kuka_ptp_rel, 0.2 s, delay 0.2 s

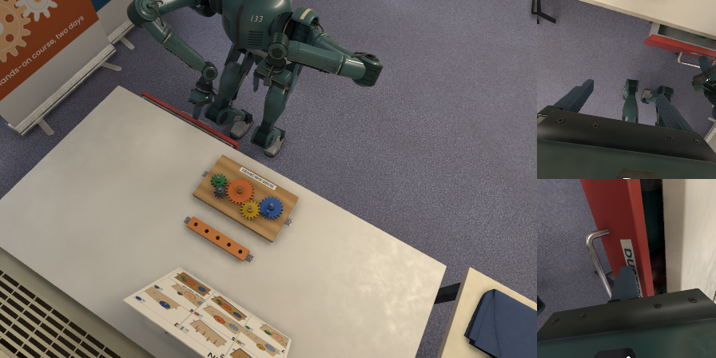R joints 108 8 -134 122 -136 67 43, 424 -49 744, 62 0 -78, 78 -1 62, 0. L joints 126 66 -96 133 -67 97 67, 316 237 973, 12 0 -99, -1 -100 0, 109. Torso joints 258. Base. Camera 1040 584 1955, -40 -17 -90, -50 86 6

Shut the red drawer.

R: PTP_REL {A1 -1.55, A2 1.76, A3 1.27, A4 -1.02, A5 -1.05, A6 0.54, A7 -2.17}
L: PTP_REL {A1 0.04, A2 0.01, A3 0.03, A4 -0.02, A5 0.05, A6 0.04, A7 -0.01}
